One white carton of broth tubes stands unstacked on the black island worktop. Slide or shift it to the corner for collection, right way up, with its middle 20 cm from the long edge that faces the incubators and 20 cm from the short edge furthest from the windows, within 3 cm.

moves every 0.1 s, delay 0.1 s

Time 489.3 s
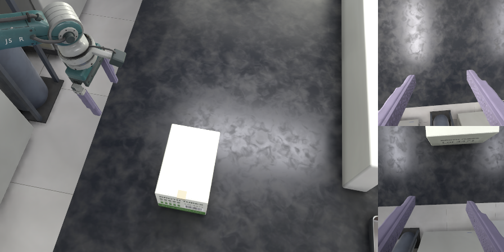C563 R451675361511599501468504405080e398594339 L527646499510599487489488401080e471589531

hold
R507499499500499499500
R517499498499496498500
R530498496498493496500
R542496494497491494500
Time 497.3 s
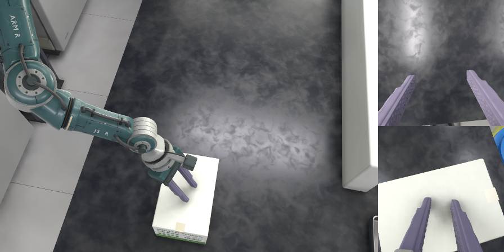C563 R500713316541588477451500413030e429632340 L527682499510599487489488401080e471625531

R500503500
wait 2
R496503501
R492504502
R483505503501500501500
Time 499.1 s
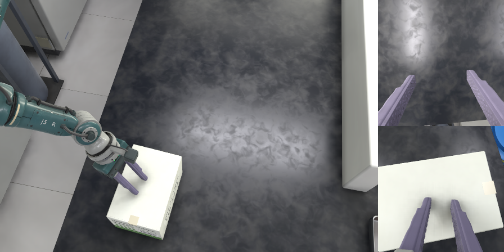C563 R468713320538590479451500413030e410617333 L527682499510599487489488401080e471625531

hold
hold
R489505502
R484505501
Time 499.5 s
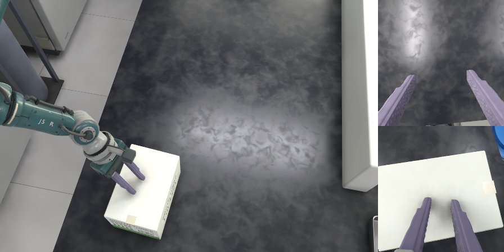C563 R467713320538590479451500413030e409616333 L528682499510599487489488401080e471625531

R481506499
R483506498
R486506499
hold
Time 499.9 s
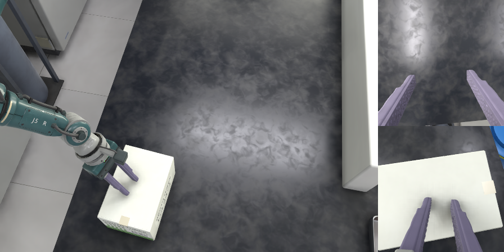C563 R463713320538590479451500413030e408614333 L527682499510599487489488401080e471625531

hold
hold
hold
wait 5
Re503500499
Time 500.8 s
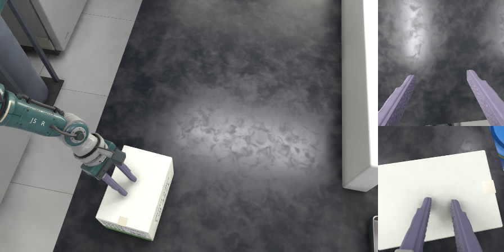C563 R462713319538590479451500413030e408613333 L527682499510599487489488401080e471625531

R494505501500500501540
R496498501500500501540
R499486501501501501540
R501471505501501501540
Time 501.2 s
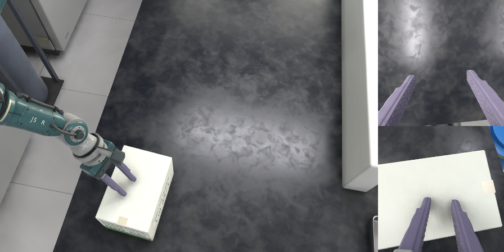C563 R461713319537590479451499413036e408612332 L527682499510599487489488401080e471625531

R498459508500500500535e480473502 Le500501500
R493456513e474471505
R490454517
R490461516
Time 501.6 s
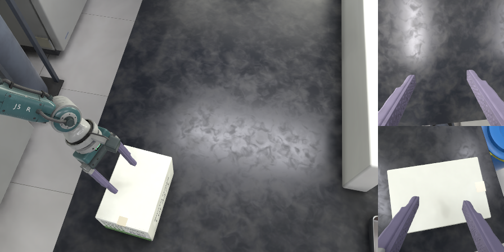C563 R461699322537590479451500413072e402603333 L527682499510599487489488401080e471625531

R492470513
R496481509
hold
hold
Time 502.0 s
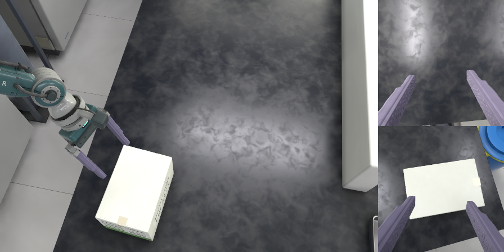C563 R457686327537591479451500413080e394594336 L527682499510599487489488401080e471625531

hold
R499500500
hold
hold
hold
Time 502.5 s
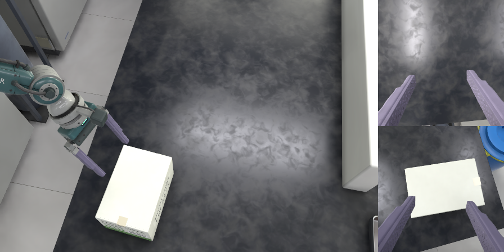C563 R457686328537591479451500413080e394594336 L527682499510599487489488401080e471625531

hold
hold
hold
hold
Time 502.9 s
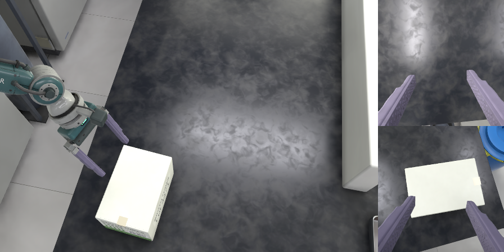C563 R457686328537591479451500413080e394594336 L527682499510599487489488401080e471625531

hold
hold
hold
hold
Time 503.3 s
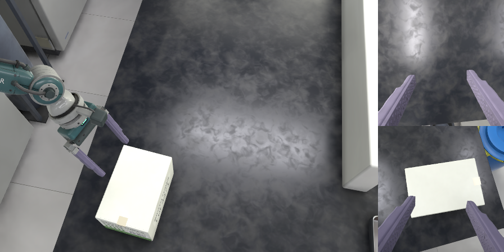C563 R457686328537591479451500413080e394594336 L527682499510599487489488401080e471625531

done
